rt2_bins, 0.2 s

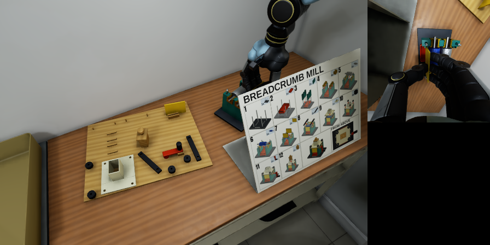R 654 -162 161, 13 3 -99, 96 24 13, 0, tips 0 -12 175, 30 9 178, 0 9 178, -30 10 178. Base. Camera 220 311 653, 62 -25 -74, -45 -89 -8

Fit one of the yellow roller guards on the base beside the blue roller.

0 127 128 123 128 128 126 255 128 128 128 128 128 128 128 128 128 128 128 128 128 128 128
